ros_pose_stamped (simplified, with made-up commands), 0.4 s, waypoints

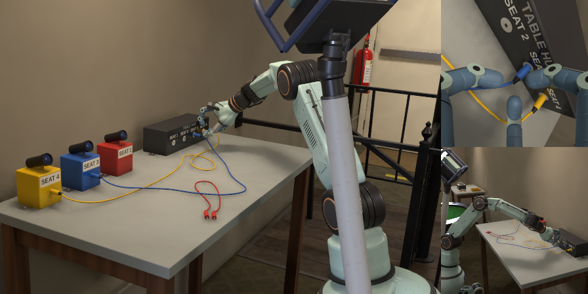R 616 -373 889, 73 3 -68, 38 -85 38, 28, tips 0 -22 133, 19 11 133, -19 11 133. Base. Camera -238 1186 1336, 43 -86 -27, -88 -46 5
pose: {position: {x: 0.6155, y: -0.3730, z: 0.8895}, orientation: {x: 0.879, y: 0.260, z: 0.387, w: 0.099}}
gripper: {position: 0.0277}
thumb: {thumb_x: 0.0000, thumb_y: -0.0222, thumb_z: 0.1325}
index: {index_x: 0.0187, index_y: 0.0112, index_z: 0.1329}
middle: {middle_x: -0.0187, middle_y: 0.0107, middle_z: 0.1329}
base: {forward: 0.0000, left: 0.0000, turn_left: 0.000}

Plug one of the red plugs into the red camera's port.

pose: {position: {x: 0.5535, y: -0.2658, z: 0.9257}, orientation: {x: 0.807, y: 0.456, z: 0.374, w: 0.037}}
gripper: {position: 0.0279}
thumb: {thumb_x: 0.0000, thumb_y: -0.0226, thumb_z: 0.1327}
index: {index_x: 0.0185, index_y: 0.0112, index_z: 0.1329}
middle: {middle_x: -0.0192, middle_y: 0.0113, middle_z: 0.1329}
base: {forward: 0.0000, left: 0.0001, turn_left: 0.000}
